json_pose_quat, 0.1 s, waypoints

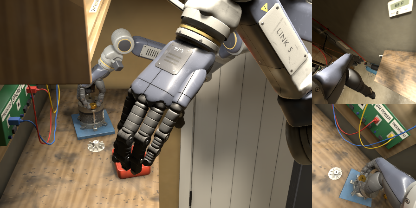R 452 -503 979, -1 0 -100, 96 -29 -1, 16, tips 15 29 124, 23 60 125, 6 60 125, -10 40 62, -21 39 56. L 626 278 1353, 4 -9 -100, -93 -36 -1, 96, tips 15 12 123, 21 -106 124, 4 -106 125, -13 -107 122, -28 -104 102. Base. Camera 851 721 1678, -40 -78 -48, -89 46 0
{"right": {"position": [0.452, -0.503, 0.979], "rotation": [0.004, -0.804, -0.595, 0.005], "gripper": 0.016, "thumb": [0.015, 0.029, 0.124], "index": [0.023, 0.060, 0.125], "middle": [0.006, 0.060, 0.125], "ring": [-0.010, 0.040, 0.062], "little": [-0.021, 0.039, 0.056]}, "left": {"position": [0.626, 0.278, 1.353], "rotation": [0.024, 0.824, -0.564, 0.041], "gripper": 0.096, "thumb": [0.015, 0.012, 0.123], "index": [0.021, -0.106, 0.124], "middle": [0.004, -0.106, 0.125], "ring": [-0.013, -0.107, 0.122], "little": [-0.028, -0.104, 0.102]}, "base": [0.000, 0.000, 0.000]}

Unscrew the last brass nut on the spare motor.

{"right": {"rotation": [0.004, -0.552, -0.834, 0.002], "gripper": 0.002, "thumb": [0.016, 0.045, 0.120], "index": [0.022, 0.051, 0.122], "middle": [0.006, 0.053, 0.122], "ring": [-0.010, 0.040, 0.060], "little": [-0.021, 0.039, 0.055]}, "left": {"position": [0.627, 0.279, 1.352], "rotation": [0.022, 0.824, -0.565, 0.039]}}
